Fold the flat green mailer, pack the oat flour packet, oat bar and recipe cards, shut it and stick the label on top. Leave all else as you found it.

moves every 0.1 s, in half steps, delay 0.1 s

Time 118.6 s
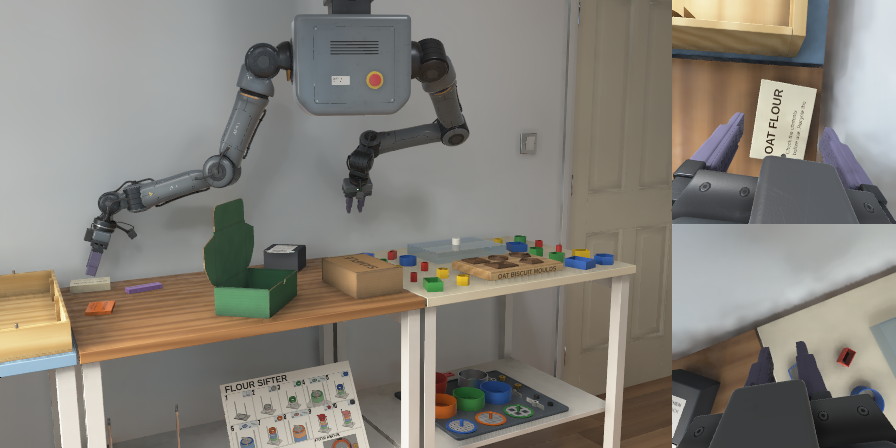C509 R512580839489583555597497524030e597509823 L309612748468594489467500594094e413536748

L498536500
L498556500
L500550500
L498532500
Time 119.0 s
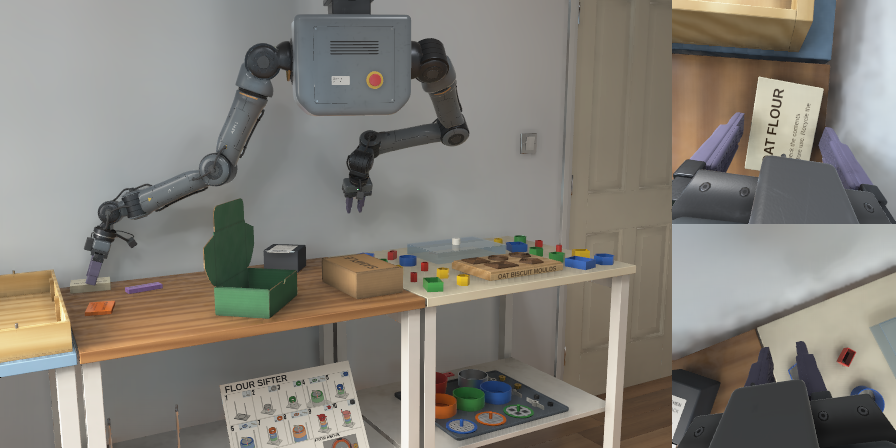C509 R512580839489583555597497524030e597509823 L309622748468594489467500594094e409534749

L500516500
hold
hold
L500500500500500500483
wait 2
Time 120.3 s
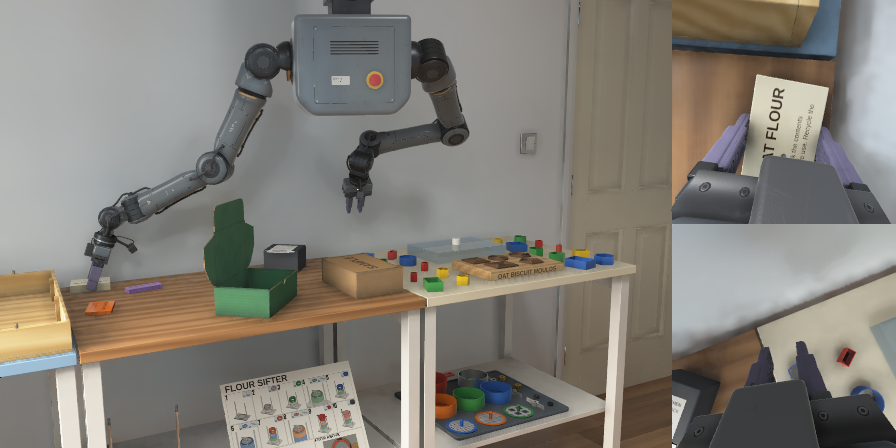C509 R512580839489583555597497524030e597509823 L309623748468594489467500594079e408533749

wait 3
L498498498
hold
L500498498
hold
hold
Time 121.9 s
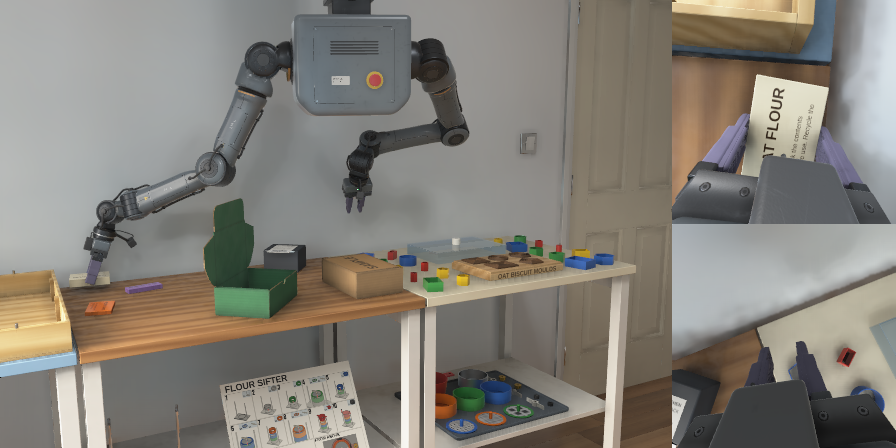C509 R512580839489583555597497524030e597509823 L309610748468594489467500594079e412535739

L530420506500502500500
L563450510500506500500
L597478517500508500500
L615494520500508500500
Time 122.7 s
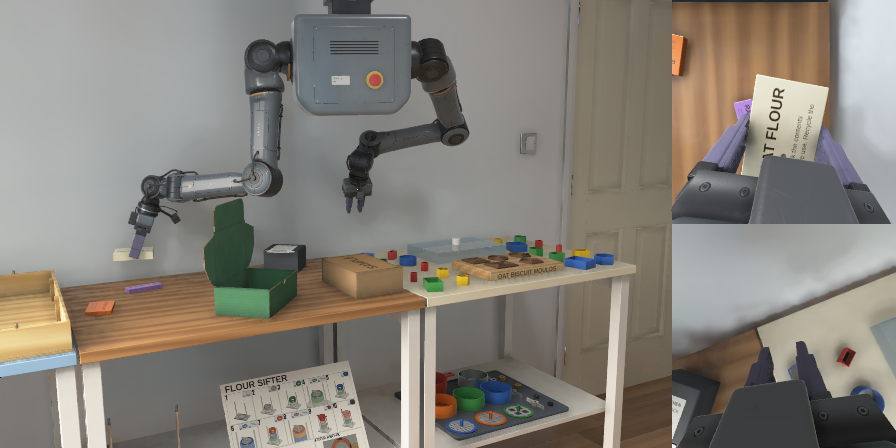C509 R512580839489583555597497524030e597509823 L348600755467594492478500597079e451541726

L617498520500508500500
L617498520500508500500
L617500520500510500500
L617500520500510500500
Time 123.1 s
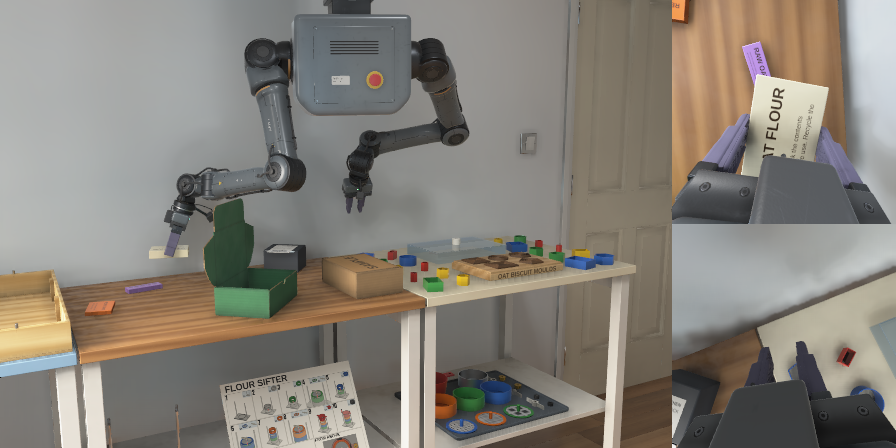C509 R512580839489583555597497524030e597509823 L378600760466594495485500599079e465533710

L617498520500510500500
L617498522500510500500
L617498522500510498500
L617498522500510498500e468490476
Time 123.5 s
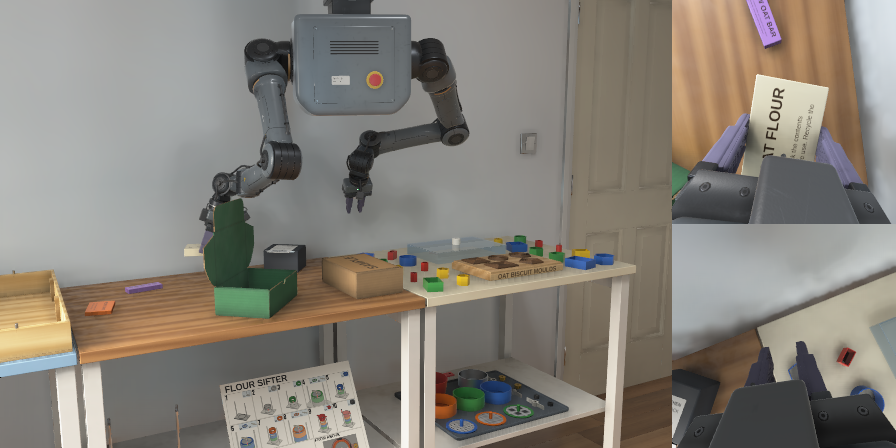C509 R512580839489583555597497524030e597509823 L404599764466594498493500600079e460525693

L619500520500508500500
L619500518500508500500e533506516
L615498514498510500500e563498518
L616498504498510500500e548490503
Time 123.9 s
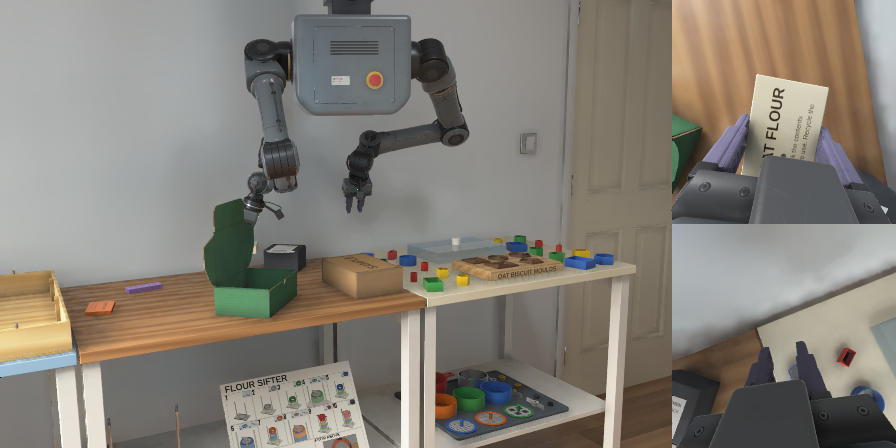C509 R513580839489583555597497524030e597509823 L430599767465594500500500600079e466524695

L615500490500510500500e521482485
L604500469500510500500e514470467
L596500448500508498500e521452455
L581502427500508498500e514434439
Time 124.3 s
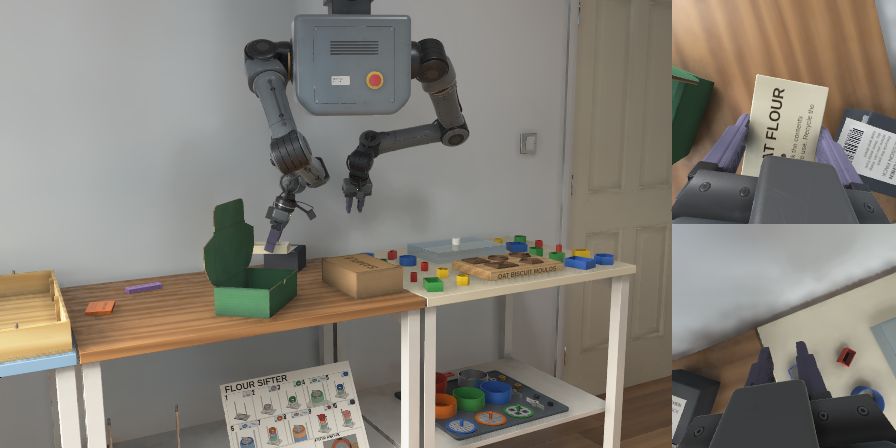C509 R512580839489583555597497524030e597510823 L451599761466594502506500600079e471517688

L562502410500510500500
L533500400500510500500e453432429
L505498396500508500500e420438434
L479498394500508500500e394440443
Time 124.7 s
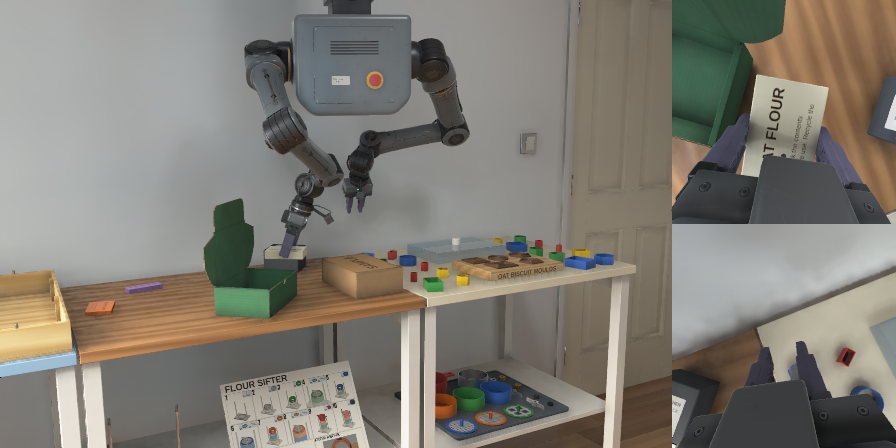C509 R513580839489583555597497524030e597509823 L459599740465594504513500599079e462502673

L465500393500508498500e354456464
L457500393500508498500e326472490
L453500391500508500500e331476513
L453500387500506500500e356476526
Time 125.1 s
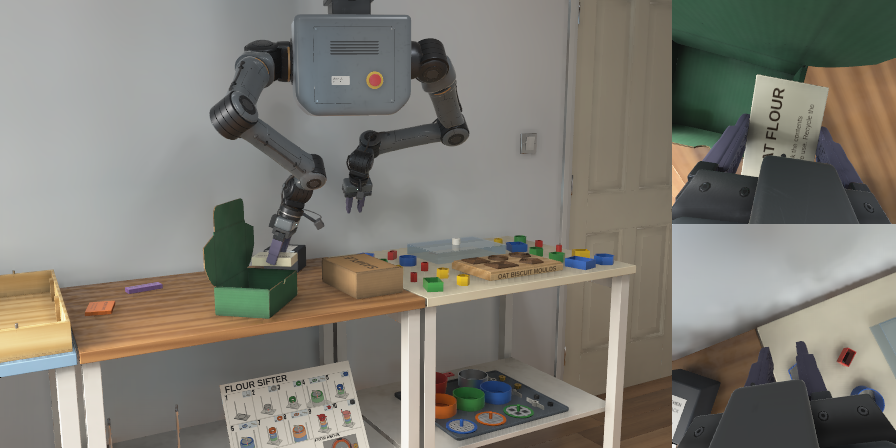C509 R512580839489583555597497524030e597509823 L451599716466594507519500598079e427494670

L453500389500506500500e384476530
L453500389498508500500e412476530
L457500393498508500500e436480526
L472500434e467488514
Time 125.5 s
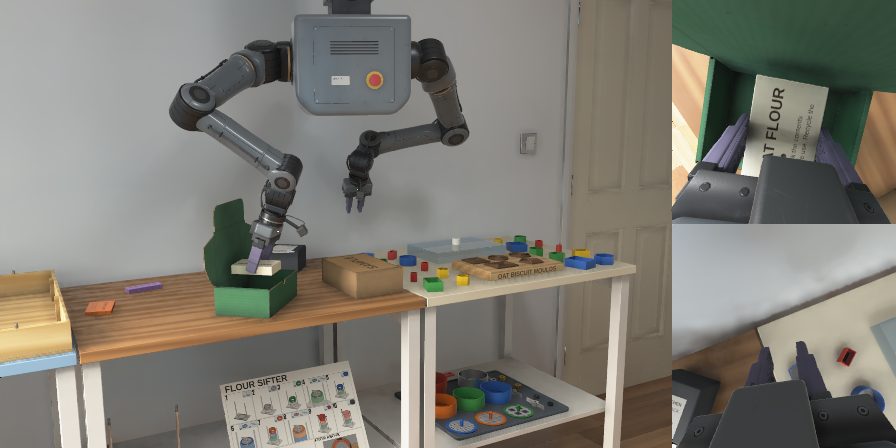C509 R512580839489583555597497524030e597509823 L441599691467594509525500597079e406489676

L490500477e490498505
hold
L502500502
hold
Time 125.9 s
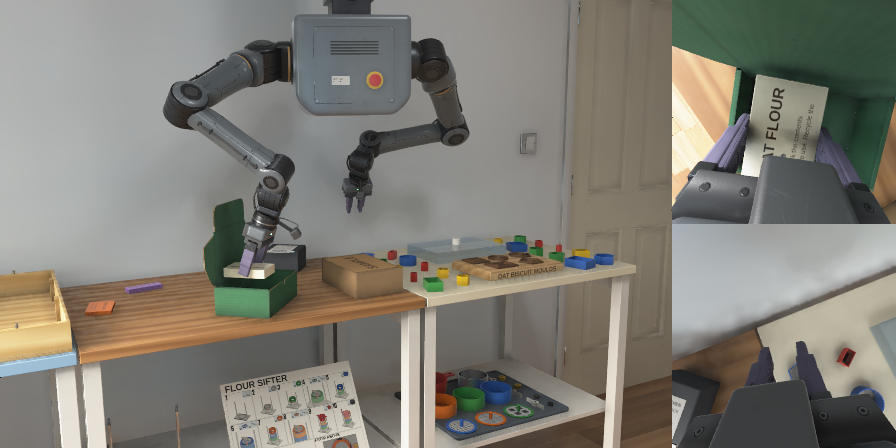C509 R512580839489583555597497524030e597509823 L439599688467594509525500597079e405489677

hold
L502500502
hold
L502500500
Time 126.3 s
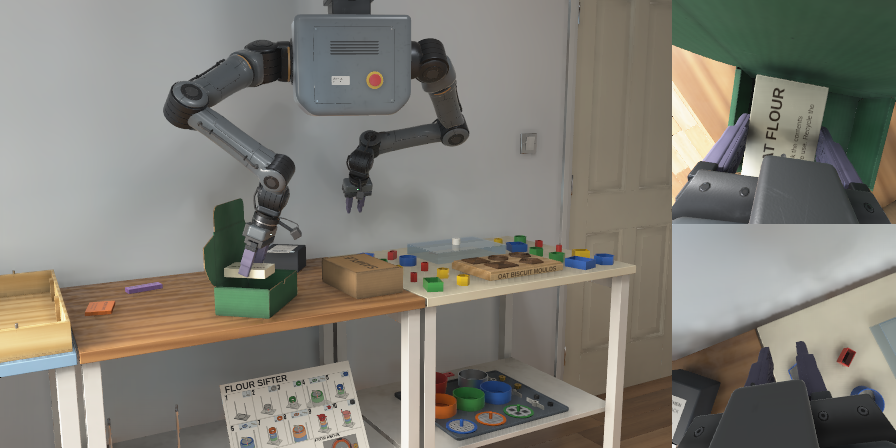C509 R512580839489583555597497524030e597509823 L440599688467594508525500597079e405489677

hold
hold
hold
L500538502e505530512
L502578504e513556521
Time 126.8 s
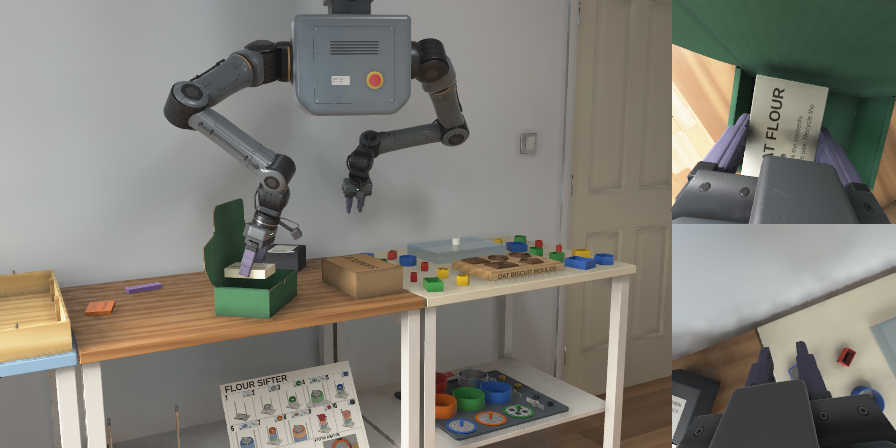C509 R512580838489583555597497524030e597509823 L440602688467594508525500597079e406491678

L501592508e516564527
L502586502e516560529
L500560500e513538519
L500534500500500500512e509518509
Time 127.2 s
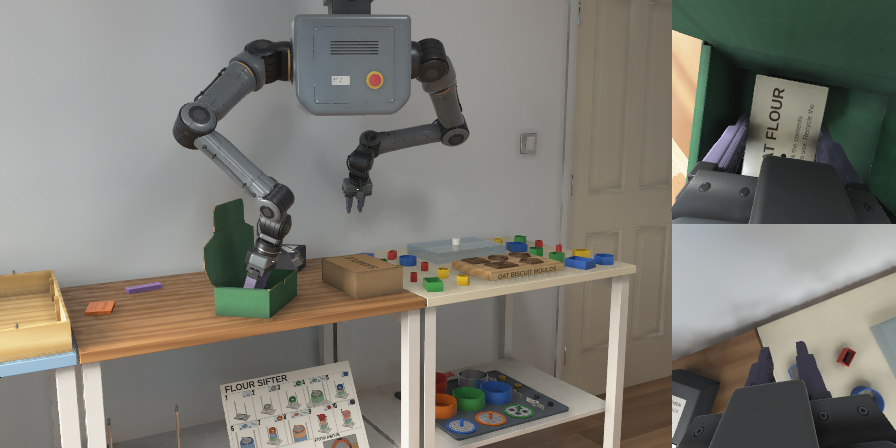C509 R512580839489583555597497524030e597510823 L440621689467594509525500597079e409503683

L498514498
hold
hold
L500492500
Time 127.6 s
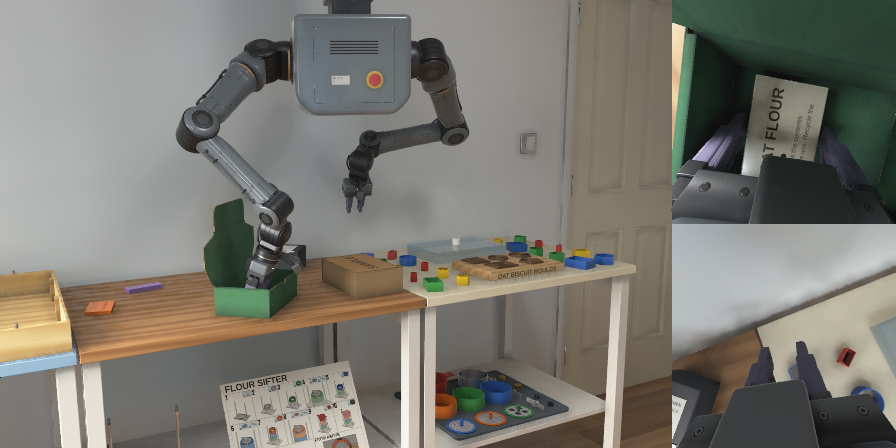C509 R512580839489583555597497524030e597509823 L440622689467594509525500597091e410504683

L502454500
L502414502500502500473
L505404512498506500500
L514416533498512500500
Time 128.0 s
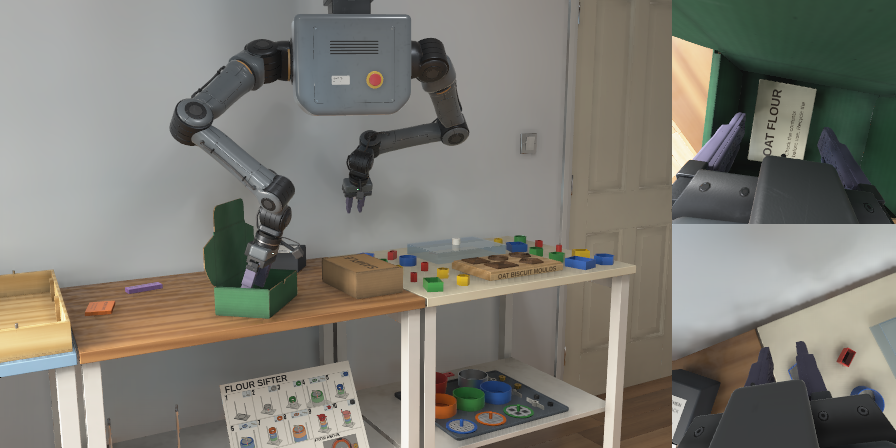C509 R512580839489583555597497524030e597509823 L441605691467594509528501596079e405497681

L532442566500526500500
L546464595498538500500
L551472610498542500500e533520490
L551474612498544500500e548512479
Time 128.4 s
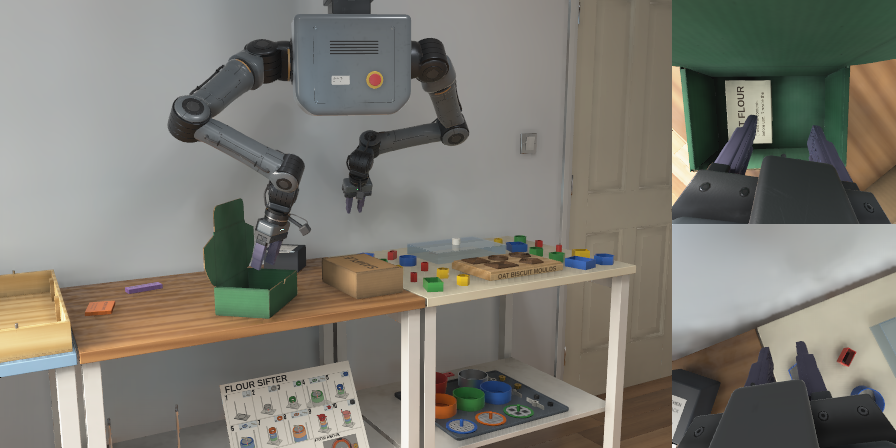C509 R512580839489583555597497524030e597510823 L449597709471595515550502587064e408498680

L551474606498544500500e556512478
L551474608498544500500e561518482
L547474607498544500500e567520484
L539476607498544500500e562526496
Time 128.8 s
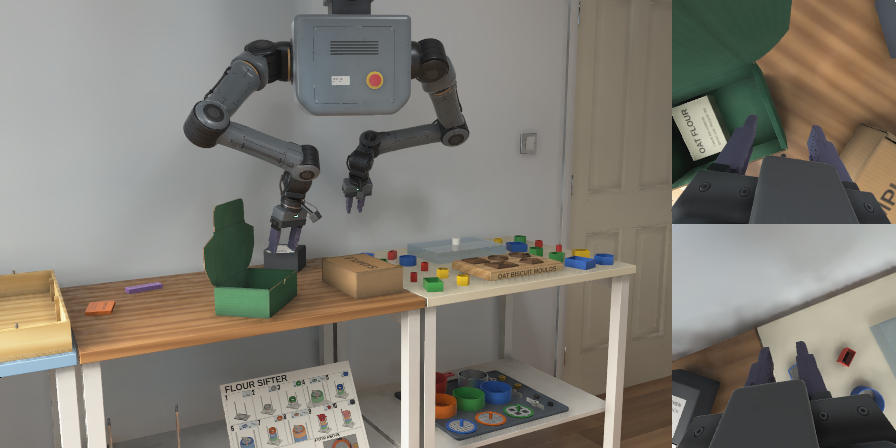C509 R512580839489583555597497524030e597510823 L460591733477595521575503566064e421502676

L513482607498544500500e529538518
L485490607498544500500
L453496597498544500500
L432498582496542500500e377514570
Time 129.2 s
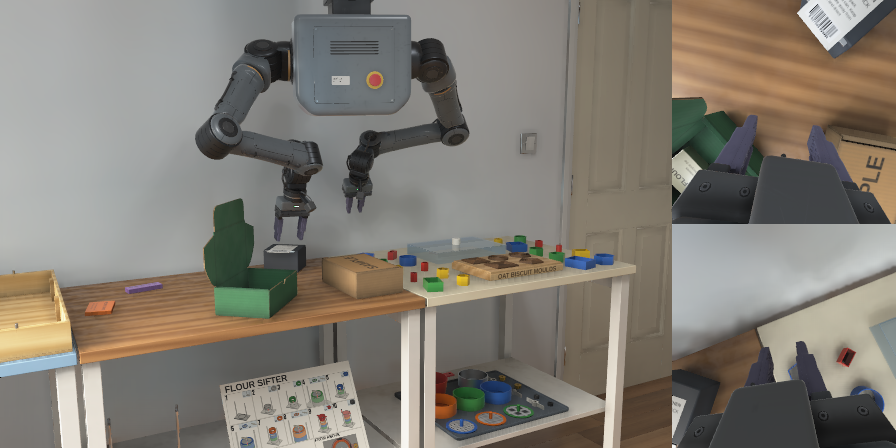C509 R513580839489583555597497524030e597509823 L456589758487596526594504533064e420510683

L422500557498538500500e340474579
L423500535498532500500
L429500519498528498500
L423502509498528498500
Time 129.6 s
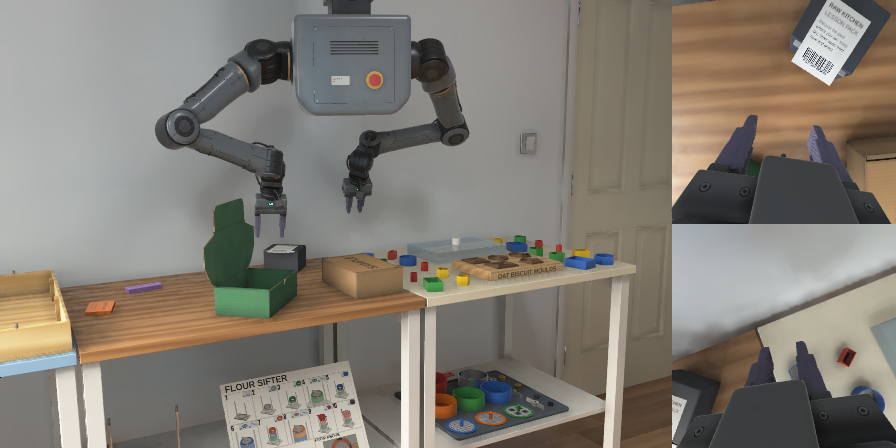C509 R513580839489583555597497524030e597509823 L439589766493596527599505509064e386498700

L416506496496528498500
L413510484496530498500
L404514473496534498500
L392516467496536498500
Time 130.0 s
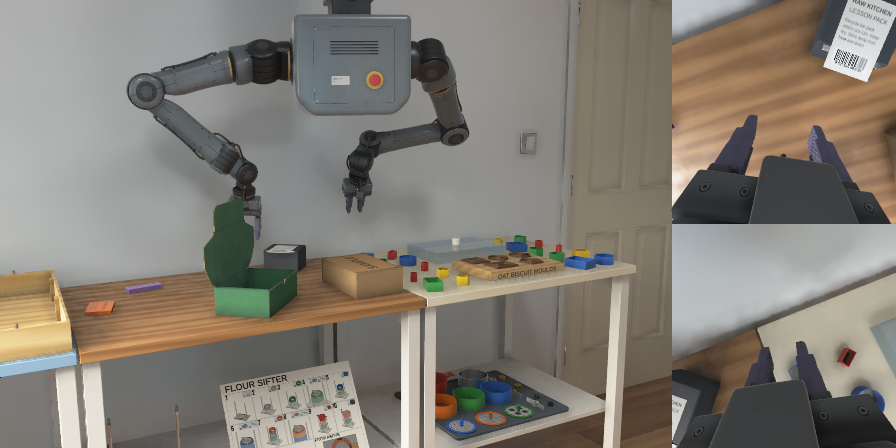C509 R512580839489583555597497524030e597509823 L421590763499597526599505488064e365472725

Re500502498 L382516464496538498500e475410599
L382516464496538500500e489432569
L382516466496538500500
L386516464496538500500
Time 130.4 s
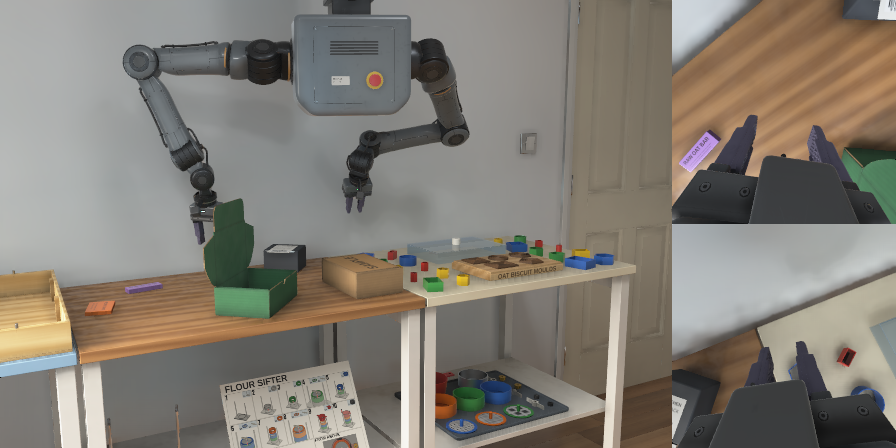C509 R512580839489583555597497524030e597510822 L395594755507597522591503460064e362456742

L386516464498538500500
L386516464498538500500e500494498
L386516464496538500500
L390520469496538500500
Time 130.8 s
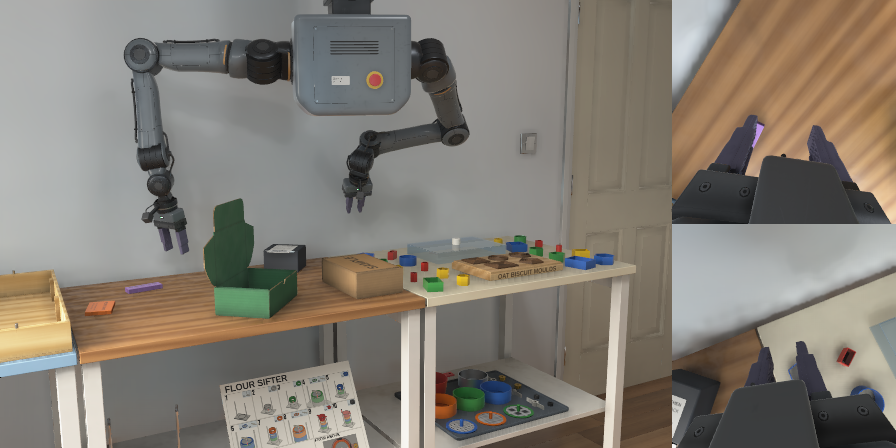C509 R512580839489583555597497524030e597509823 L370598747513598518576502435064e362454743

L400528469496536500500
L420542475498528500500
L451568485498516500500
L480578493
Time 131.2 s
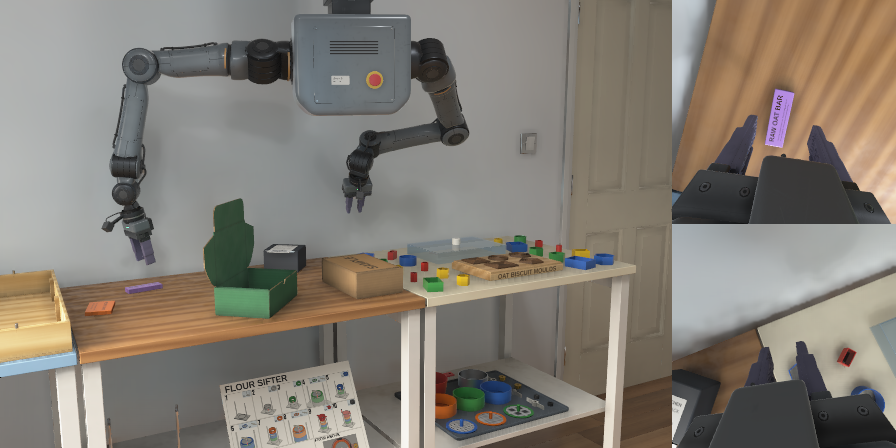C509 R512580839489583555597497524030e597509823 L352610742517598512560499420064e363465733

L498550500
hold
hold
hold
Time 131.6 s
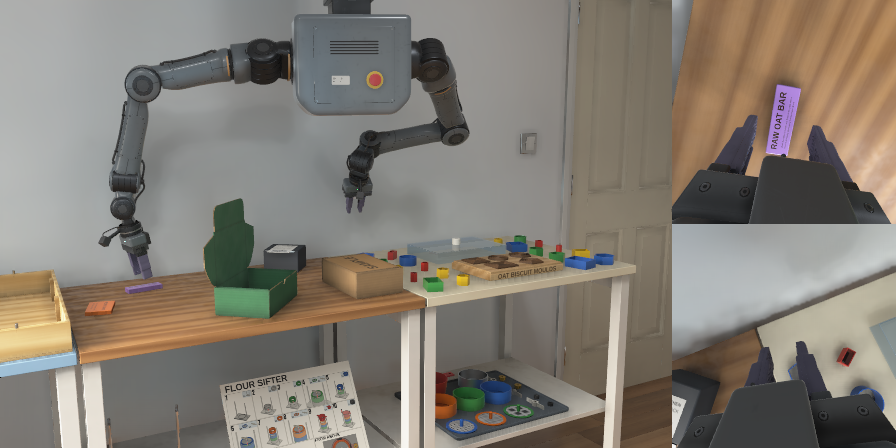C509 R512580839489583555597497524030e597509823 L351614742517598512560500420064e364472728

hold
L500528498
L500552498500500500484
L506548500
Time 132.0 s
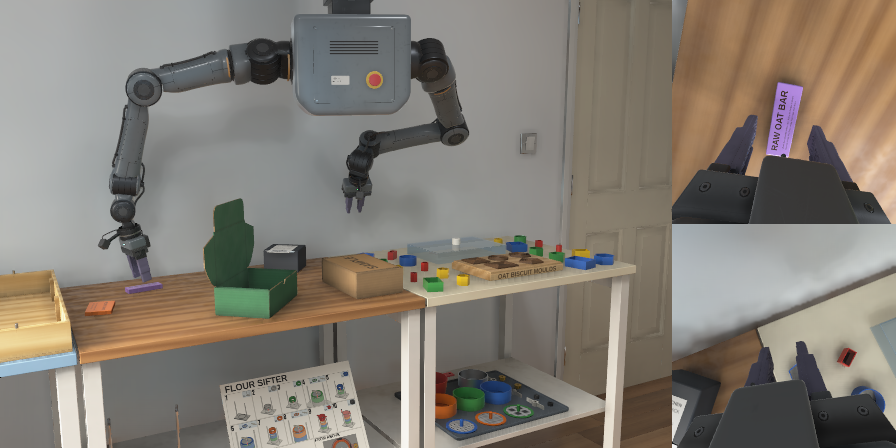C509 R513580839489583555597497524030e597509823 L352621742517598512560499420064e367479724

L502530502
L498514502
hold
hold
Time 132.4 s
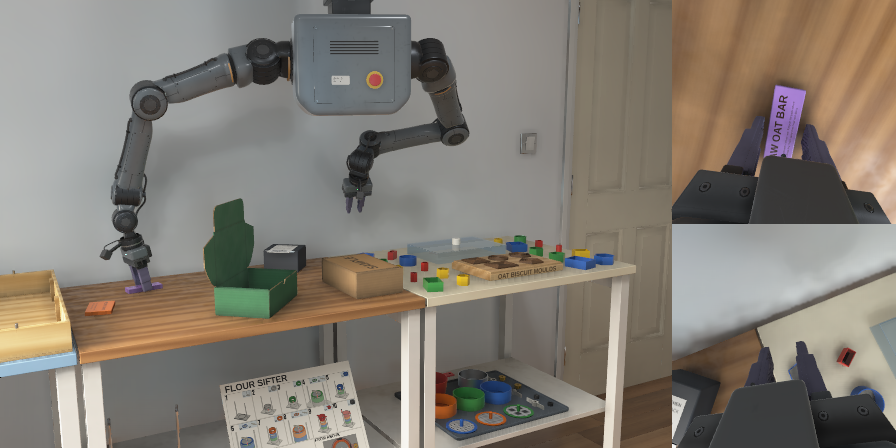C509 R512580839489583555597497524030e597509823 L352624742517598512560500420048e368484723

L498498500500500500483
hold
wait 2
L500500500500500500497
hold
